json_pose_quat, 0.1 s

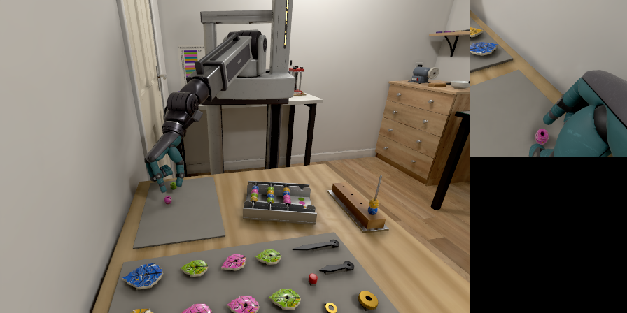R 697 -198 53, 32 28 -90, 66 -75 0, 12, tips 15 26 122, 15 69 123, 6 36 87, -8 32 78, -18 32 70. Camera 1247 -14 372, -92 -3 -40, -2 100 -2
{"arm": {"position": [0.697, -0.198, 0.053], "rotation": [0.079, -0.914, -0.342, -0.203], "gripper": 0.012, "thumb": [0.015, 0.026, 0.122], "index": [0.015, 0.069, 0.123], "middle": [0.006, 0.036, 0.087], "ring": [-0.008, 0.032, 0.078], "little": [-0.018, 0.032, 0.070]}}

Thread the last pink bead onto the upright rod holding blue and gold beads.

{"arm": {"position": [0.699, -0.199, 0.050], "thumb": [0.015, 0.027, 0.121], "ring": [-0.008, 0.031, 0.077], "little": [-0.018, 0.033, 0.071]}}
